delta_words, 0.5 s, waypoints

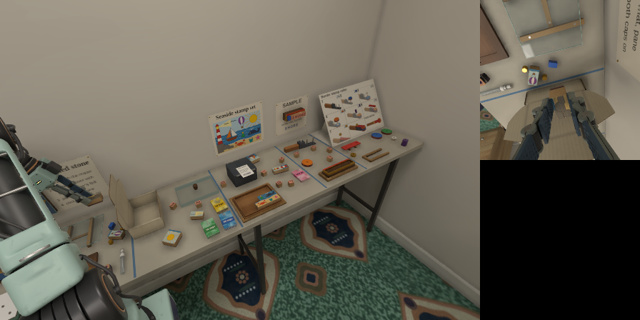R -643 525 589, 36 91 19, -43 -1 90, 27. Base. Camera 1519, -6 58 81, 99 11 0

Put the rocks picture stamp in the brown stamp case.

R right 96 up 41 near 121 tipnear 1 cw 34 close 6 B500500500
